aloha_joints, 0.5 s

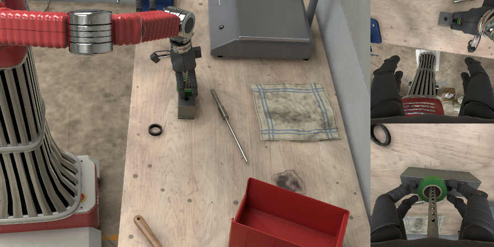R joints -65 147 50 92 -78 58 141, 582 -216 78, 16 0 -99, 0 100 0, 64, tips 18 -40 146, 18 40 147, -18 40 146, -18 -40 147. L joints 114 3 -88 77 -69 97 -14, 465 -77 294, 0 0 -100, 0 -100 0, 126, tips 18 74 147, 18 -74 147, -18 -74 147, -18 74 147. Torso joints 479. Camera 373 -1433 1246, 12 67 -73, 99 -12 5
[1.989, 0.050, -1.543, 1.348, -1.206, 1.696, -0.244, 1.00, 0.018, 0.074, 0.147, 0.018, -0.074, 0.147, -0.018, -0.074, 0.147, -0.018, 0.074, 0.147, -1.140, 2.561, 0.877, 1.609, -1.359, 1.009, 2.468, 0.51, 0.018, -0.040, 0.146, 0.018, 0.040, 0.147, -0.018, 0.040, 0.146, -0.018, -0.040, 0.147, 0.479]

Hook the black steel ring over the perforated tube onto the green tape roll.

[1.992, 0.050, -1.542, 1.346, -1.205, 1.699, -0.245, 1.00, 0.018, 0.074, 0.147, 0.018, -0.074, 0.147, -0.018, -0.074, 0.147, -0.018, 0.074, 0.147, -1.023, 2.537, 0.929, 1.609, -1.268, 1.141, 2.415, 0.51, 0.018, -0.040, 0.146, 0.018, 0.041, 0.147, -0.018, 0.040, 0.146, -0.018, -0.040, 0.147, 0.477]
